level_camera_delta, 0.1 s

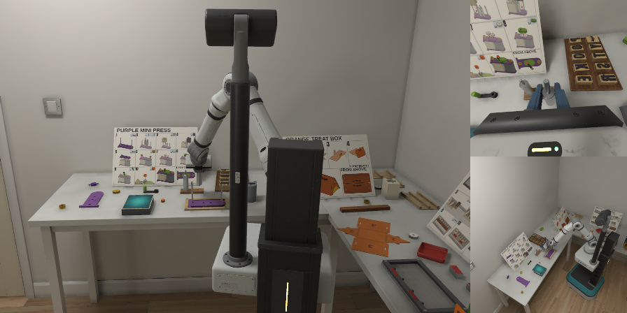R -158 584 1641, -6 65 76, 100 1 7, 23. Base. Camera 711, 0 30 95, 100 -1 0

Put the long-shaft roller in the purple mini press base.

R514489451500500500477
